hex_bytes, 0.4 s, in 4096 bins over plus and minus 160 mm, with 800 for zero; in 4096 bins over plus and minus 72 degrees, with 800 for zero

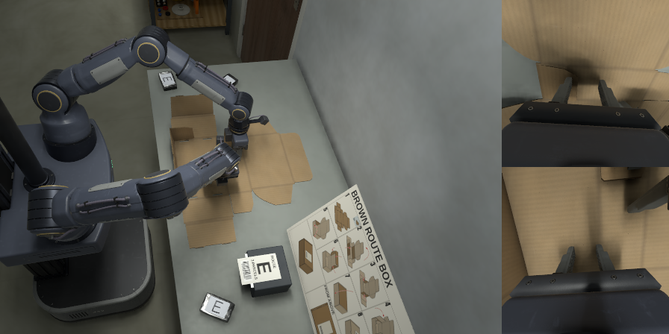R 22 1160 694, -6 97 25, 98 0 21, 40. L 82 1151 807, 1 100 -8, 21 -8 -98, 50. Base. Camera 1177, 10 84 54, 99 -12 0

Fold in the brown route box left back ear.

800800800800800800A2E7F664B57E8028018078BA800800800
